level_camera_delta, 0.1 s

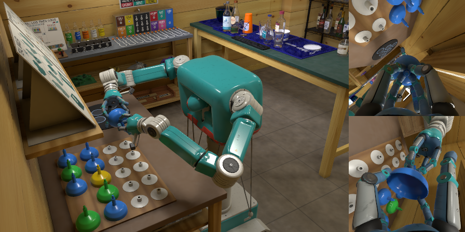R -276 656 1164, 23 50 -84, -75 -46 -48, 78, tips 0 -49 123, 90 0 114, 0 43 123, -90 0 114. L -246 662 1118, -74 27 62, -64 2 -77, 10, tips 0 12 122, 12 0 123, 0 -12 123, -12 0 123. Base. Camera 871, -2 49 87, 100 5 0

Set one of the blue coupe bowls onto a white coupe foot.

R500500500500500500483t500511499i497500502m500484497r503500502 L500500500500500500490t500492496i489500495m498514492r513500493 B500500500
